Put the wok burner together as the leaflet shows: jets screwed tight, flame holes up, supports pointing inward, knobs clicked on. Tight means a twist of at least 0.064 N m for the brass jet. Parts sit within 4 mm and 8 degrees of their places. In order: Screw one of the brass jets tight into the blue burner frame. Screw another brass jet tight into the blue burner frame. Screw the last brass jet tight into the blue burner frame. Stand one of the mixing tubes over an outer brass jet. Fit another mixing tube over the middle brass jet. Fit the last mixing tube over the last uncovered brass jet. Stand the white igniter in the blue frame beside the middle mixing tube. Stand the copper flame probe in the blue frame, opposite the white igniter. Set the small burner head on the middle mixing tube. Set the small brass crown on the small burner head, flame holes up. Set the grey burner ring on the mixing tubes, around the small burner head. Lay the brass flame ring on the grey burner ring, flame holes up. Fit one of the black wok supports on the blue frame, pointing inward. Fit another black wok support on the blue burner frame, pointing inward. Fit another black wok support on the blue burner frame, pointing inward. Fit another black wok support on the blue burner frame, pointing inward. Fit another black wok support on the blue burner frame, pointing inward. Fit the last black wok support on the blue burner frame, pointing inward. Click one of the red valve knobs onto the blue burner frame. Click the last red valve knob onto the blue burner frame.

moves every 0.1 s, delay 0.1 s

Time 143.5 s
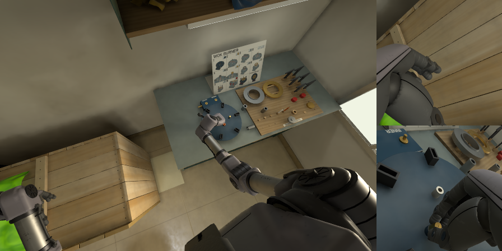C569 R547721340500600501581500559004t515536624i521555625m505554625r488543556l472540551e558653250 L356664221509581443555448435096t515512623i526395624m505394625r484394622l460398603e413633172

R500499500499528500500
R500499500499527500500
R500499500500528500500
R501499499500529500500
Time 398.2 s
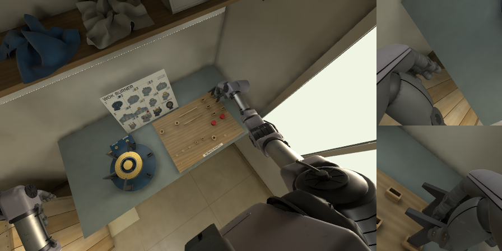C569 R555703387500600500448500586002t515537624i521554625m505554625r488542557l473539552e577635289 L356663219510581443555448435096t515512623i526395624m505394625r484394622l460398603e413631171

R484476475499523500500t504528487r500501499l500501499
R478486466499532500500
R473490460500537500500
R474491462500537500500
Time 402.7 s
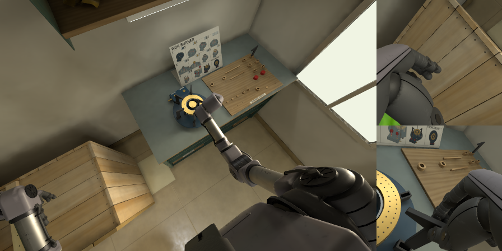C569 R537694359500600500543500590002t515537624i521554625m505554625r488543555l472540551e558654261 L356667222510581443555448435096t515512623i526395624m505394625r484394622l460398603e413636173

hold
hold
hold
R498504498501498500500
R496509497502497499500
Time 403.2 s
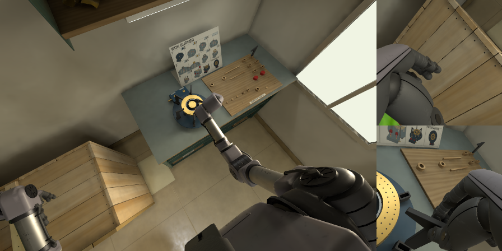C569 R537694359500600500543500590002t515537624i521554625m505554625r488543555l472540551e558654261 L356667222510581443555448435096t515512623i526395624m505394625r484394622l460398603e413636173

R496510496501497499500
R497506498501498500500
hold
R500501499
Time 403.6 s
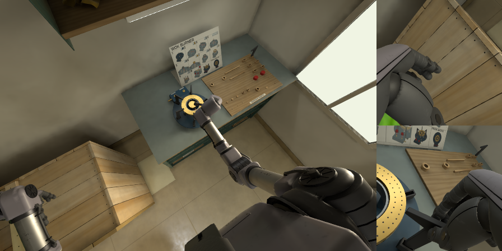C569 R536698358501600502539498592002t515537624i521554625m505554625r488543555l472540551e557655259 L356667222510581443555448435096t515512623i526395624m505394625r484394622l460398603e413636173

R500500500
hold
Rt505528487i499483492l500501500
hold
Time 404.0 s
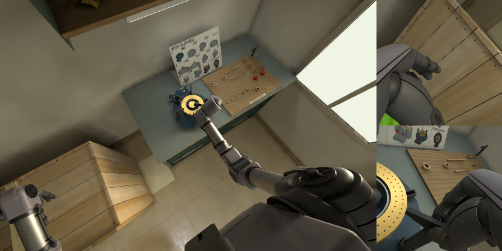C569 R536698358500600502539498592002t515537624i521554625m505554625r488543555l472540551e557655258 L356667222510581443555448435096t515512623i526395624m505394625r484394622l460398603e413636173

hold
R501499501
hold
hold
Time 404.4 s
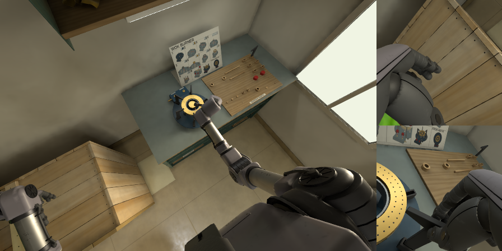C569 R536698358500600502539498592002t516537624i521554625m505553625r488543555l472541551e557655258 L356667222510581443555448435096t515512623i526395624m505394625r484394622l460398603e413636173

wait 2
R501499501500501500500
R501499501500503500500
R501500501
R500501500
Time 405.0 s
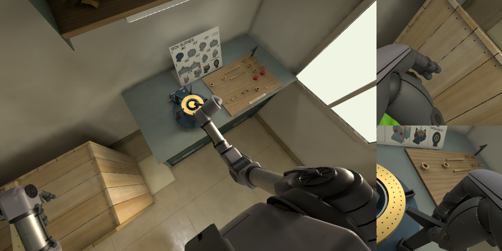C569 R536698358501600502541498591002t516537624i521554625m505553625r488543555l472541551e557655259 L356667222510581443555448435096t515512623i526395624m505394625r484394622l460398603e413636173

R500502500
R500504500
R500505500
R500505500
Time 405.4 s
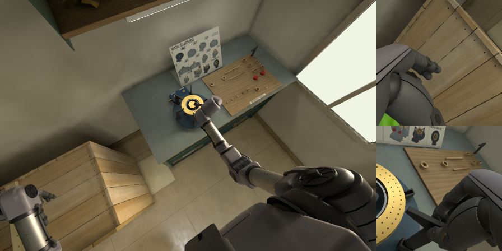C569 R536699358501600502541498591002t516537624i521554625m505553625r488543555l472541551e557655259 L356667222510581443555448435096t515512623i526395624m505394625r484394622l460398603e413636173

R500499500
hold
hold
hold
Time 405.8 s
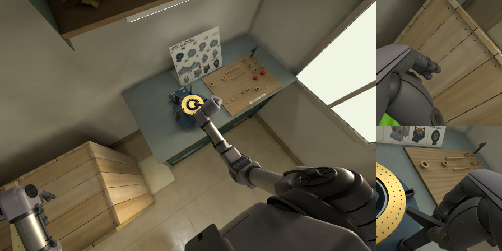C569 R536699358501600502541498591002t516537624i521554625m505553625r488543555l472541551e557655259 L356667222510581443555448435096t515512623i526395624m505394625r484394622l460398603e413636173

hold
hold
R500496500
R500493500
R500494501
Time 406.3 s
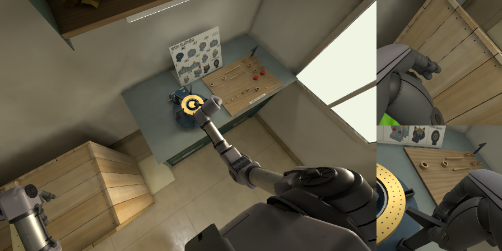C569 R536699358501600502541498591002t516537624i521554625m505553625r488543555l472541551e557655259 L356667222510581443555448435096t515512623i526395624m505394625r484394622l460398603e413636173

hold
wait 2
R499500500
R499502499501497499500t503528487
R499504499
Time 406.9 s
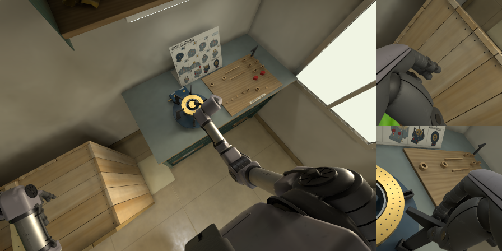C569 R536698358501600502541498591002t516537624i521554625m505553625r488543555l472541551e557654259 L356667222510581443555448435096t515512623i526395624m505394625r484394622l460398603e413636173

R500505499501498499500
R499505500
R500505500
R500499500
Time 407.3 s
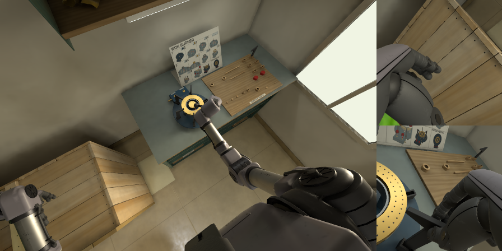C569 R536700358502600504538496592002t515537624i521554625m505553625r488543555l472541551e557655258 L356667222510581443555448435096t515512623i526395624m505394625r484394622l460398603e413636173

hold
hold
hold
hold
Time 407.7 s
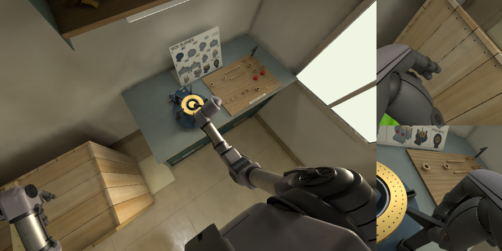C569 R536699358502600504538496592002t515537624i521554625m505553625r488543555l472541551e557655258 L356667222510581443555448435096t515512623i526395624m505394625r484394622l460398603e413636173

hold
hold
R500501500
R500502500
R500504500
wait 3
R500502498
hold
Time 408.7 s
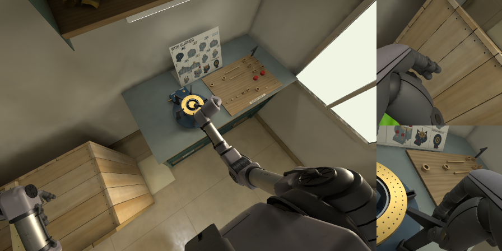C569 R536700359502600504538496592002t515537624i521554625m505553625r488543555l472541551e557655258 L356667222510581443555448435096t515512623i526395624m505394625r484394622l460398603e413636173

R500501499
R499500500
R499501501
R500500502
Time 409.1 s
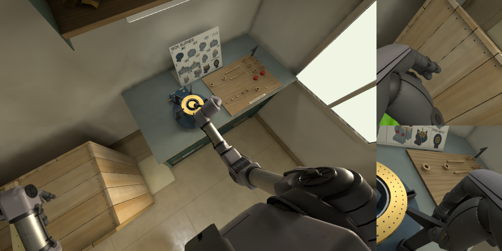C569 R536699358502600504538496592002t515537624i521554625m505553625r488543555l472541551e557655258 L356667222510581443555448435096t515512623i526395624m505394625r484394622l460398603e413636173

R502499501
R502500500
R501501501
R500502501
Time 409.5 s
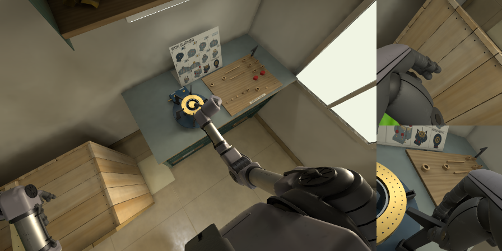C569 R536699359502600504538496592002t515537624i521554625m505553625r488543555l472541551e557655259 L356667222510581443555448435096t515512623i526395624m505394625r484394622l460398603e413636173

R500503500
hold
R499502498
R500501497
R501501496
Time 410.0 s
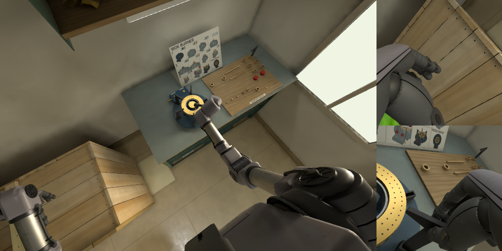C569 R536700359502600504538496592002t515537624i521554625m505553625r488543555l472541551e557655258 L356667222510581443555448435096t515512623i526395624m505394625r484394622l460398603e413636173

R501501498
R499500499
R499500499
hold
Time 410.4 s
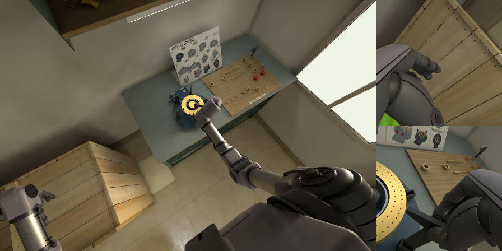C569 R536699358502600504538496592002t515537624i521554625m505553625r488543555l472541551e557655258 L356667222510581443555448435096t515512623i526395624m505394625r484394622l460398603e413636173

R499499500
R498500501
R499501501
R500502500
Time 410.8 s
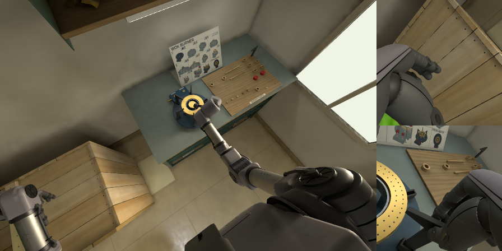C569 R536699358502600504538496592002t515537624i521554625m505553625r488543555l472541551e557655258 L356667222510581443555448435096t515512623i526395624m505394625r484394622l460398603e413636173

R501503500
R500503499
hold
R499501499
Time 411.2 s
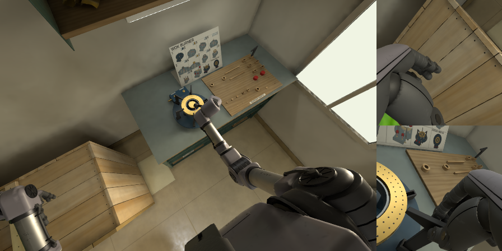C569 R536700358502600504538496592002t515537624i521554625m505553625r488543555l472541551e557655258 L356667222510581443555448435096t515512623i526395624m505394625r484394622l460398603e413636173

R498501499
R498501500
R500500502
hold
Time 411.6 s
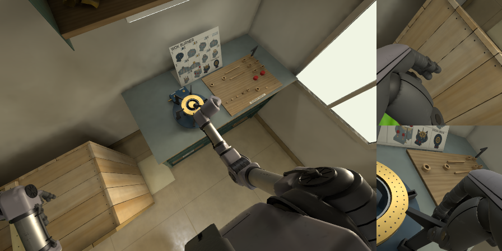C569 R535699358502600504538496592002t515537624i521554625m505553625r488543555l472541551e556655258 L356667222510581443555448435096t515512623i526395624m505394625r484394622l460398603e413636173

R500500501
R500499501
R501499502
R501501502
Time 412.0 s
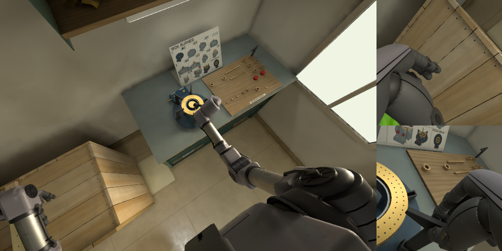C569 R535699359502600503538496592002t515537624i521554625m505553625r488543555l472541551e557655259 L356667222510581443555448435096t515512623i526395624m505394625r484394622l460398603e413636173

R500502501
hold
R500503499
R500503498
R501501498
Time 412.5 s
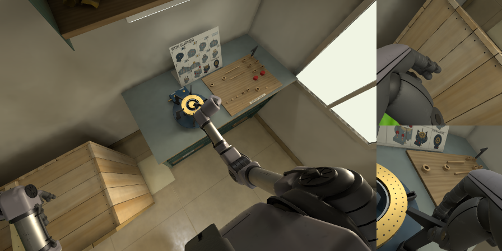C569 R536700359502600504538496592002t515537624i521554625m505553625r488543555l472541551e557655259 L356667222510581443555448435096t515512623i526395624m505394625r484394622l460398603e413636173

R501501499
R501502500
hold
R500503499
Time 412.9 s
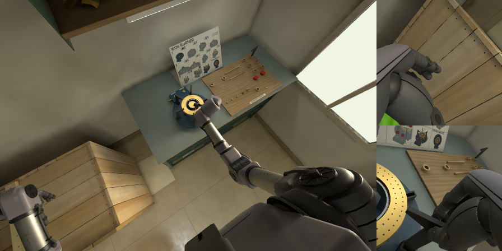C569 R536700359502600504538496592002t515537624i521554625m505553625r488543555l472541551e557655259 L356667222510581443555448435096t515512623i526395624m505394625r484394622l460398603e413636173

R500504499
R501503499
R503502498
R502502498
hold
R499503499
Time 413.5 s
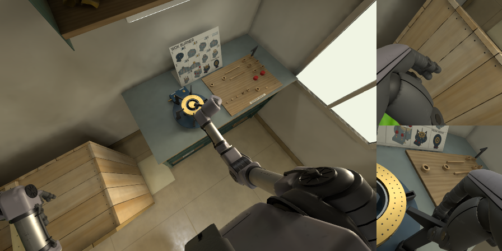C569 R536699359502600504538496592002t515537624i521554625m505553625r488543555l472541551e557655259 L356667222510581443555448435096t515512623i526395624m505394625r484394622l460398603e413636173

hold
R500504498
R502503498
R504502497
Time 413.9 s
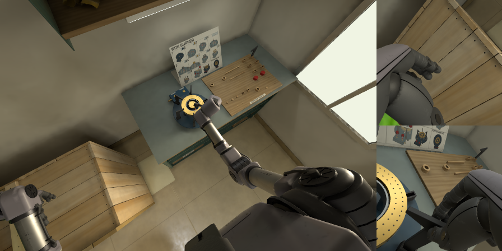C569 R536700359502600504538496592002t515537624i521554625m505553625r488543555l472541551e557655259 L356667222510581443555448435096t515512623i526395624m505394625r484394622l460398603e413636173

R503502496
R502501496
hold
R500501499
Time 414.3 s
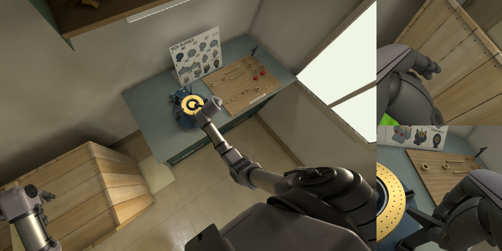C569 R537699358502600504538496592002t515537624i521554625m505553625r488543555l472541551e558655258 L356667222510581443555448435096t515512623i526395624m505394625r484394622l460398603e413636173

R499500499
hold
hold
R499499500
